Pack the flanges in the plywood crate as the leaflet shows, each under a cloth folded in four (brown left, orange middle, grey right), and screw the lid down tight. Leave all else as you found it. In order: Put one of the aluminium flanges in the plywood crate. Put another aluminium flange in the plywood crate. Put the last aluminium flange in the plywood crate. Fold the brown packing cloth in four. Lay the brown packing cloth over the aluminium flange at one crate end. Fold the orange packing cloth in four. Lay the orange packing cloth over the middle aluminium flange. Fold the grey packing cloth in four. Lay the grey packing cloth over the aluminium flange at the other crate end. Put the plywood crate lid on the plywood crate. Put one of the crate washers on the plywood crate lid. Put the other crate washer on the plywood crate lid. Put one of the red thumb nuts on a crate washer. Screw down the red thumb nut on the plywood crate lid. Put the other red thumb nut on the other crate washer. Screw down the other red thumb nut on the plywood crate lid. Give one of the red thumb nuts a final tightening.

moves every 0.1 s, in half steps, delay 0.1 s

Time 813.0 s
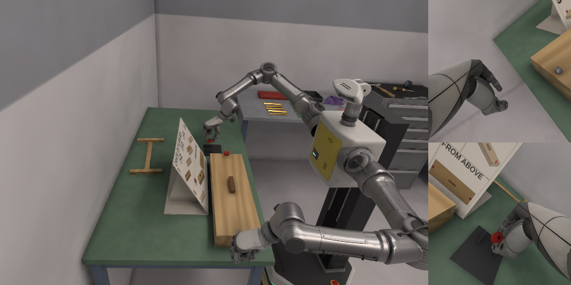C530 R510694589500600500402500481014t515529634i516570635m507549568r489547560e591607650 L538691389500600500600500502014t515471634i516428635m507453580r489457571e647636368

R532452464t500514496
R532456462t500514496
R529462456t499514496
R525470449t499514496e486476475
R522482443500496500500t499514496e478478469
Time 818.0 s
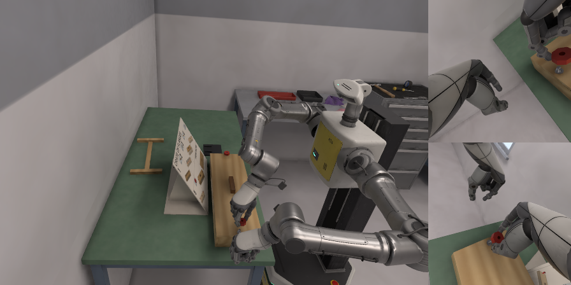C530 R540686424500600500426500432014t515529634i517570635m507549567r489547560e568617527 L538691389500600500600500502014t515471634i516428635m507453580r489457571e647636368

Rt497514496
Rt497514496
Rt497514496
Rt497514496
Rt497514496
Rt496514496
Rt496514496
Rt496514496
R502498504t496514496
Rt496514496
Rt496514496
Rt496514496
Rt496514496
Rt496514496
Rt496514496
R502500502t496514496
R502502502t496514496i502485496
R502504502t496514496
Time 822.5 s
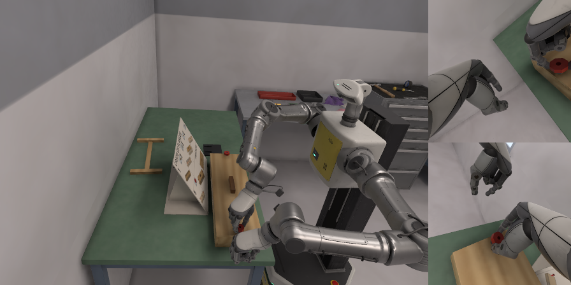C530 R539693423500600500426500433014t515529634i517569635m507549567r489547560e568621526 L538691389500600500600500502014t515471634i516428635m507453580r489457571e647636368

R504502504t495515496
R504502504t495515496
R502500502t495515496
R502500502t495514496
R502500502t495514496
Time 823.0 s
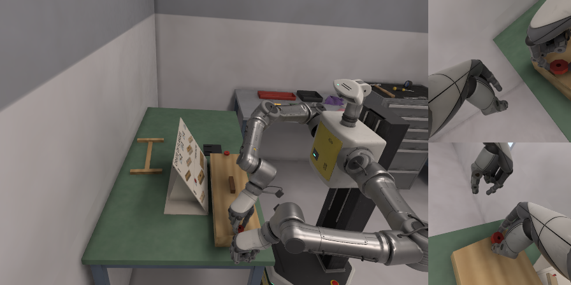C530 R539694424500600500426500433014t515529634i517569635m507549567r489547560e568622526 L538691389500600500600500502014t515471634i516428635m507453580r489457571e647636368

R504502502t495515496
Rt495515496
Rt495515496
Rt495515496
Rt495515496
Rt495515496
Rt495515496
Rt495515496
Rt495515496
Rt495515496
Rt495515496
Rt495515496
Rt495515496
Rt495515496
Rt495515496
Rt495515496
Rt495515496
Rt495515496
Rt495515496
Rt495515496
Rt495515496
Rt495515496
Rt495515496
Rt495515496
Rt495515496
R502498502t495515496
Rt495515496
Rt495515496
Rt495514496
Rt495515496
Rt497508498i502492498
Rt500501500i500499500
Rt500499500i500501500
hold
Rt500499500i500501500
Ri500501500
Rt499496500i500505500
Rt499492500i500509500m500499505r500498505
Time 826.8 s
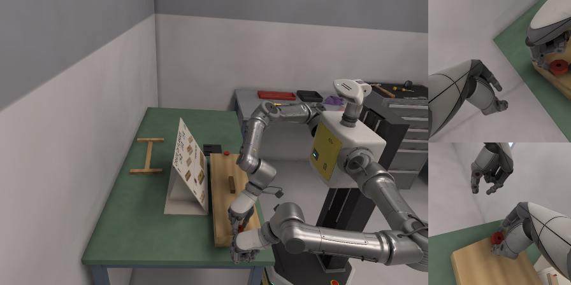C530 R539694423500600500426500433018t515526634i517572636m507549567r489547560e568622525 L538691389500600500600500502014t515471634i516428635m507453580r489457571e647636368

Ri500509500m500498508
Rt500496500m500499509r500499506
Rm500500507r500499506
Rt500501500m500500505r500499505
Rr500498504
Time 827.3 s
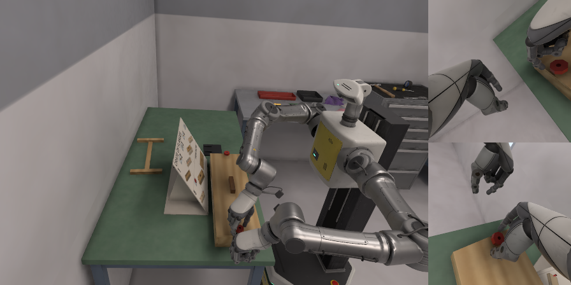C530 R539694423500600500426500433029t513519634i517581636m507547578r489545568e568622525 L538691389500600500600500502014t515471634i516428635m507453580r489457571e647636368

Rr500499502
hold
hold
R502490504
R504480506
R503466508
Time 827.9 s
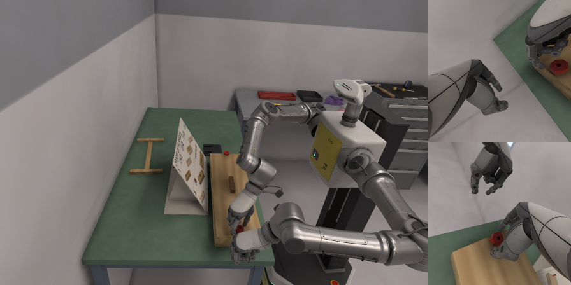C530 R539692424500600500426500433028t514520634i517581636m507547580r489543571e568621526 L538691389500600500600500502014t515471634i516428635m507453580r489457571e647636368

R503458514500502500500
R502464528500508500500
R502472540500512500500
R501478550500514500500
R501484556502516498500
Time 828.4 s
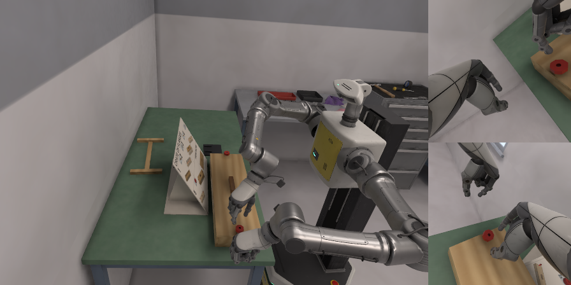C530 R539684431500600499421499438028t514520634i517581636m507547580r489543571e566611533 L538691389500600500600500502014t515471634i516428635m507453580r489457571e647636368

R500486560502518498500
R500486560502518500500
R500486560502516500500
R500488560502516498500
R498492562500518498500
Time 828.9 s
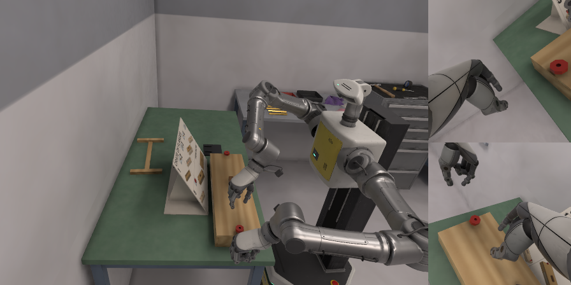C530 R539681447500600500412500452028t514520634i517581636m507547580r489543571e565602543 L538691389500600500600500502014t515471634i516428635m507453580r489457571e647636368

R498496562498518498500
R498498562496516498500
R498498562496516498500
R498498562496516498500
R496498562496516498500
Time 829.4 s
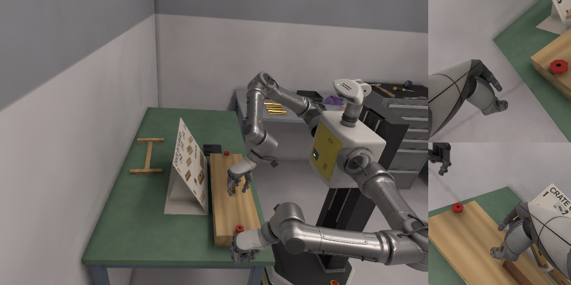C530 R538681463501600495406499466028t514520634i517581636m507547580r489543571e564596555 L538691389500600500600500502014t515471634i516428635m507453580r489457571e647636368

R496498562496518498500e500484536
R498498562496518498500
R498498558496516498500
R499498554496514498500
R499498542498512498500
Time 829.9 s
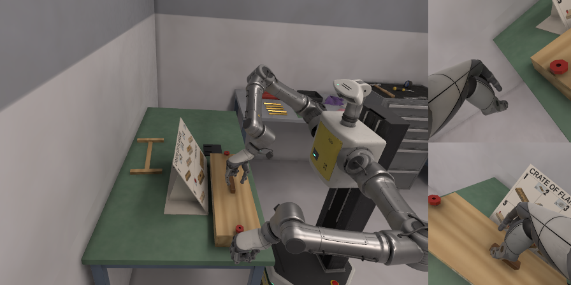C530 R537681478502599490402500481028t514520634i517581636m507547580r489543571e564592567 L538691389500600500600500502014t515471634i516428635m507453580r489457571e647636368

R500498530500508500500
R501498516500504500500
hold
hold
hold
hold
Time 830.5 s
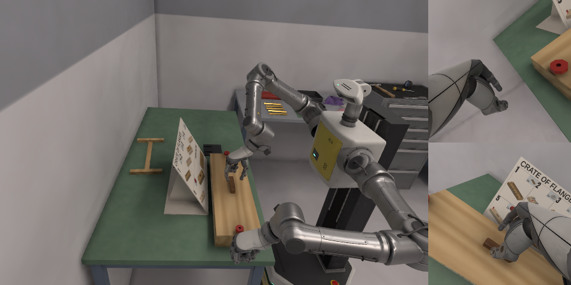C530 R536681482502599490401500484028t514520634i517581636m507547580r489543571e564591570 L538691389500600500600500502014t515471634i516428635m507453580r489457571e647636368

hold
hold
R502498500
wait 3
Rt500499500i500502500m500500501
Rt499493501i501509501m499501512r500499506
Rt497482502i504516502m498512535r499502528
Rt496476500i507525500m499543550r498523552
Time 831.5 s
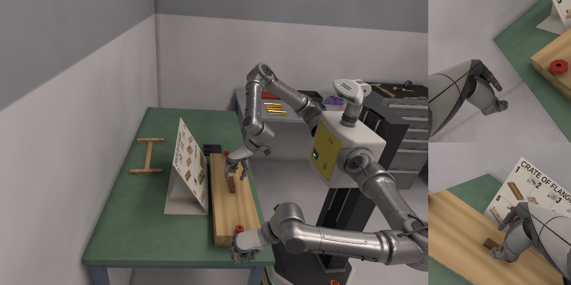C530 R536681482502599490401500484035t513516635i517587636m506547588r489542575e564591569 L538691389500600500600500502014t515471634i516428635m507453580r489457571e647636368

Rt497478498i506522498m500557541r497562552
Rt498487497i505513497m501546518r500561531
Rm501525502r502545507
Rm501513499r502519498
Ri500504499
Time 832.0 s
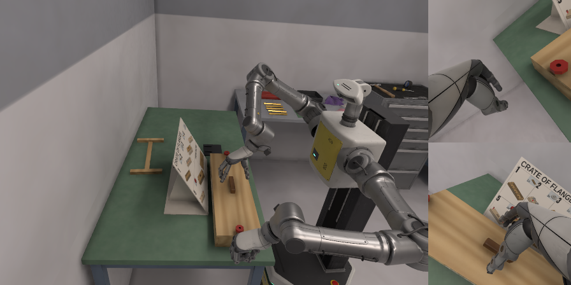C530 R536681482502599490401500484100t509491633i525608636m506607635r489608632e564591569 L538691389500600500600500502014t515471634i516428635m507453580r489457571e647636368

Rm500504501
Lt500501500i500498501m500500501
Lt498509501i500489502m499499510
Lt496523501i504474502m498485537
Lt495533500i508467500m497456551
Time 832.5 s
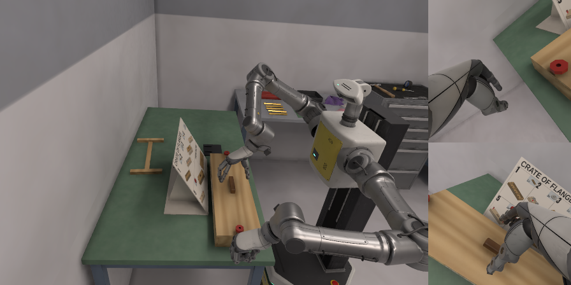C530 R536681482502599490401500484104t509490633i525612635m506613636r489613631e564591569 L538691389500600500600500502023t514475635i516421637m507453586r489457571e647636368

Lt495530497i505475498m499440541
Li506485497m502455518
Lt499507498m502475502
Lm502489500
hold
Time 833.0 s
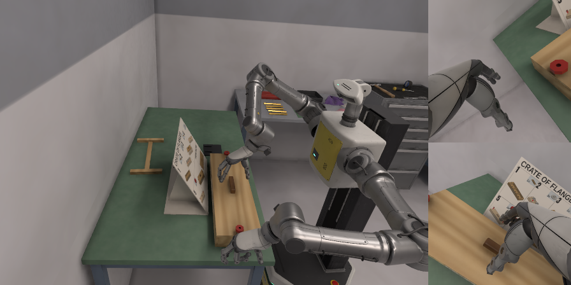C530 R536681482502599490401500484104t509490633i525612635m506613636r489613631e564591569 L538691389500600500600500502103t509510633i525389635m506392635r489457571e647636368

R502500504t501506501i500497501m500497500r500496500 L502496502500496500500t501495500i500503500m500507500
R502500506t501510501i500493501m500493500r500492500 L502494504500492500500t501491501i500506501m500512500
R501500508500502500500t502512501i500490501m500490500r500490500 L502494506500484500500t502489501i500509500m500511500
R501502510t502511500i500490500m500489500r500490500 L501492508500476500500t502489500i500505499m500509500
R499502512498504500500t502510500i500491499m500489500r500490500 L501488510498470500500t502490500i500503498m500509500
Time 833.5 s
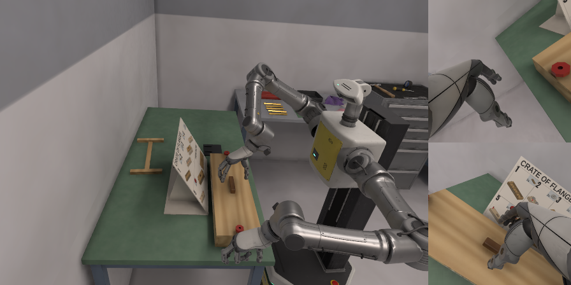C530 R536681483502599490401500485086t511502634i525603636m506604636r489604631e564591570 L538690389500600501599500511085t510500634i525398637m507400635r489457571e646635368

R499502514t502510500i500492499m500489500r500489500 L501488512498468500500t502490500i500504499m500510500
R499502514498504500500t502510500i500491500m500489500r500489500 L501488512500466500500t502490500i500507500m500510500
R501502512t502510500i500490500m500489500r500489500 L501488510500466500500t502490500i500510500m500511500
R501502512498504500500t501508500i500489500m500489500r500489500 L501488510498466500500t502490500i500511500m500505500
R501504514t500502500i500495500m500495500r500495500 L501488510498466500500t500498500i500510500m500505500
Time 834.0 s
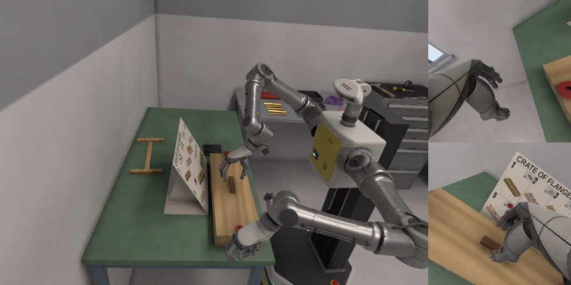C530 R536682485502599488401500488054t513517634i524588636m506587636r489587631e563591572 L538688392500600501591500541056t513484634i525408636m507416636r489457571e642635368

R499504514500504500500t500502500i500496500m500496500r500496500 L501488510498466500500t500498500i500505500m500503500
R499502512500504500500 L501488510500466500500t500498500i500505500
R501502512498504500500t501512498i500492499m500495499 L501488510500466498500i500502500
R501502514t500501500i500498500m500499500 L501488510498466498500t501488498i500507499m500506498r500499498
R501502514498504502500t500499500 L501488512498466500500t500499500i500502500m500500499r500499500
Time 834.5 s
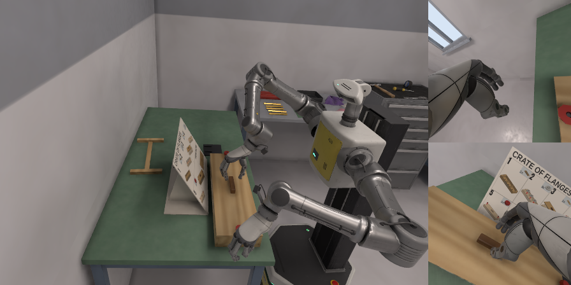C530 R536684488502599487400500492038t514525633i524579635m506579635r489581631e563592574 L538685394499600501573500568045t514479634i525417636m507419635r489457571e634637370

R501504512 L501488512498466500500m500499500
R501504510500502500500 L503490512500466498500r500500501
R500502508 L501492516500466498500
R500502506500502500500 L501494516498466498500
R502504506 L501496518498468498500
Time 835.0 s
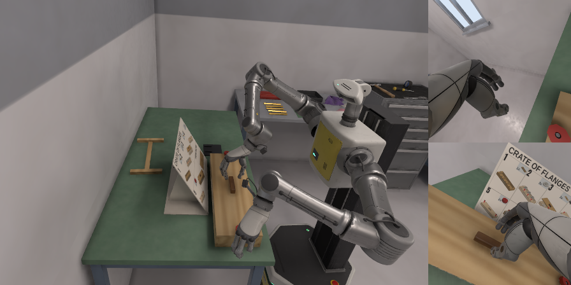C530 R535685491501599487400500494043t514521634i525580636m506580636r489581631e563592575 L538683396499600500548500588043t514479634i525419636m507420635r489456571e623639373

R502504504 L503496520500468500500e455496519
R502504504 L503496520500466500500e459484519
R502504504 L503494518500466500500e461484520
R502504504 L501494518500466498500e459486521
R502504502 L501494518500466498500e458482523
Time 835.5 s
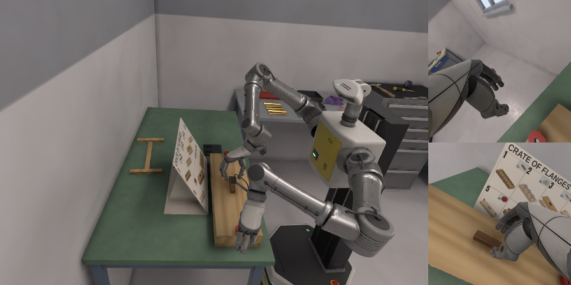C530 R535686491501599487400500494043t514521634i525580636m506580636r489581631e562593575 L538682401499600500518500598043t514479634i525419636m507420635r489456571e614636378

R502504502 L501496518500466498500e465478522
R504502504 L503496518500466500500e466466524
R504502504 L503494518498466500500e466460526
R502504504 L503494518498468500500e468456528
R502504504 L501494518500466498500e470462528
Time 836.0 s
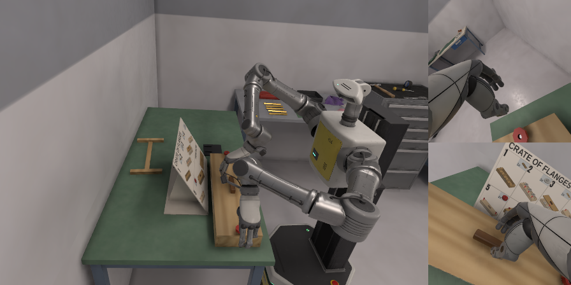C530 R535688491501599487400500494043t514521634i525580636m506580636r489581631e562593575 L538682405500600500486500599043t514479634i525419636m507420635r489456571e605626384

R502502502 L501494518502466498500e470468528
R502502502 L503494518500466500500e470474528
R502504502 L503496516500466500500e472474528
R502504504 L503496518500466500500e472478528
R502504504 L501496518500466500500e474484526
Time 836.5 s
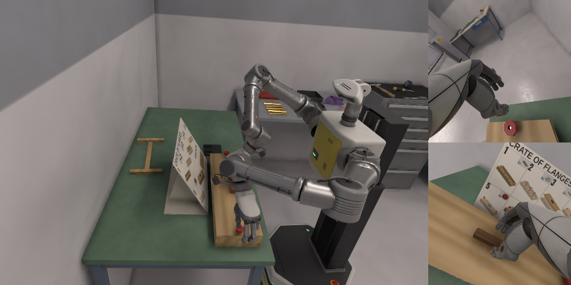C530 R535689492501599487400500494043t514521634i525580636m506580636r489581631e562594575 L538681409500600500455500589043t514479634i525419636m507420635r489456571e599618391

R502504502 L503500518500466500500e474490524
R504504502 L503502516500466500500e477494523
R504504502 L503502516500468500500e479496521
R502506502 L503504516500468500500e479496521
R502506502 L503504516502466500500e479496521
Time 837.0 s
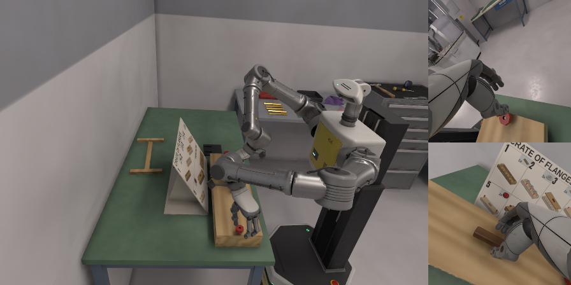C530 R535691492501599487400500494043t514521634i525580636m506580636r489581631e561595574 L538682413500600499429500571043t514479634i525419636m507420635r489456571e594615396

R502506502 L501504518502466500500e481494521
R502504502 L503504516500466500500e483494521
R502504502 L503502516500466500500e483496519
R502504502 L503502516500466500500e485496517
R502504502 L503504516500466500500e485496517
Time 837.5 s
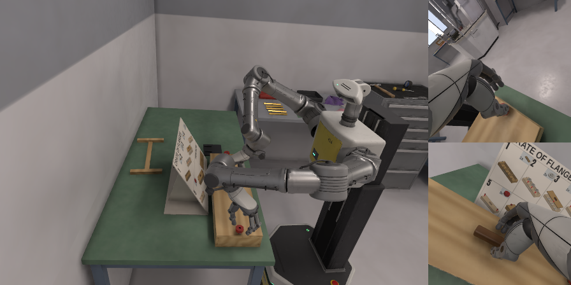C530 R535693492501599487400500494043t514521634i525580636m506580636r489581631e561596574 L538683417500600500410500544043t514479634i525419636m507420635r489456571e591613401

R502506502 L503504516502466500500e487496515
R502506502 L503502516502466500500e489500511
R502504502 L503502516500466500500
R502504502 L503504516500468500500
R502504502 L503504516500470500500
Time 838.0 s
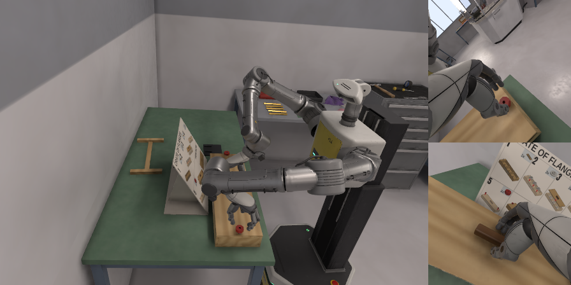C530 R535694492501599487400500494043t514521634i525580636m506580636r489581631e560597573 L539685421500600499401500514043t514479634i525419636m507420635r489456571e589613402

R502504502 L503502514502474500500
L501500510502480502500
L502500506500488502500
L504498504500494500500
hold
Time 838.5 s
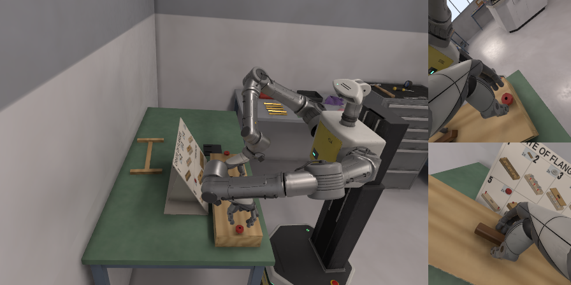C530 R535695492501599487400500494043t514521634i525580636m506580636r489581631e560597573 L539686424500600500400500495043t514479634i525419636m507420635r489456571e590614401

hold
hold
Rt500503501i500496500m500496500r500497500
Rt501504501i500495500m500494500r500495500
Rt501505500i500494500
Rt501506500i500494500m500494500r500495500
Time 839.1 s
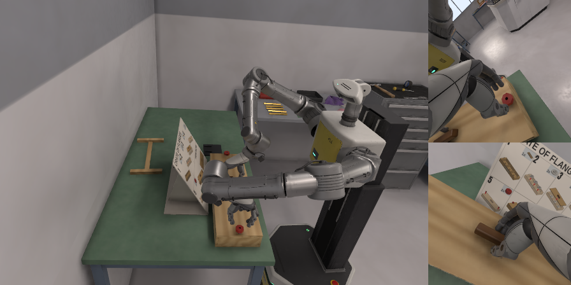C530 R535695492501599487400500494034t514525635i524576636m506575636r489577631e560597573 L539686424500600500400500494043t514479634i525419636m507420635r489456571e590614401

Rt501506500i500494500m500494500r500495500
Ri500494500m500494500r500495500
Rt501505500i500494500m500494500r500495500 L502498502
Rt501505500i500494500m500494500r500495500
Rt501505500i500494500m500499500r500495500
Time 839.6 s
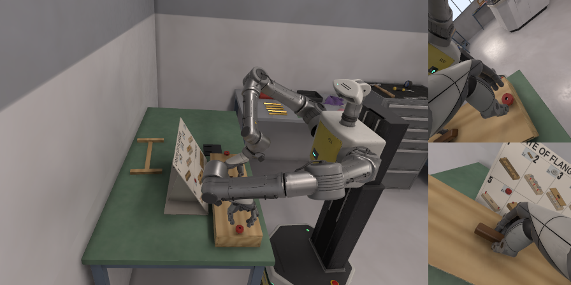C530 R535695492501599487400500494019t515532635i525567636m506567636r489569631e560597573 L539686424500600500400500495043t514479634i525419636m507420635r489456571e590615401

R504500502t501507498i500495498m500497498r500494500
R504500502t502522492i498488495m500493496r500493500
Rt504535485i497480492m500488495r500495498
Rt505538483i497478491m500488495r500493497
Rt504538483m499487495r500492497
Rt504537483r500493498
Rt504537483i497478491
